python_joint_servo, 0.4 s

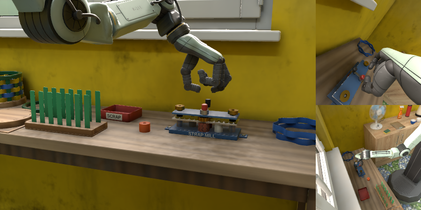R joints 27 27 74 -35 -86 67, 581 -385 117, 0 -2 -100, -12 -99 1, 13, tips 22 34 129, 23 79 130, 8 52 90, -13 48 80. Torso joints 698. Camera -351 -340 304, 97 9 -23, 9 -100 0
arm.servo_j([0.478, 0.466, 1.297, -0.613, -1.509, 1.175])
arm.gripper.move(0.013)
arm.move_thumb(0.022, 0.034, 0.129)
arm.move_index(0.023, 0.079, 0.130)
arm.move_middle(0.008, 0.052, 0.090)
arm.move_ring(-0.013, 0.048, 0.080)
torso.move(0.698)

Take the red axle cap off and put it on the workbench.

arm.servo_j([0.478, 0.459, 1.198, -0.619, -1.420, 1.237])
arm.move_middle(0.008, 0.053, 0.089)
arm.move_ring(-0.013, 0.048, 0.079)
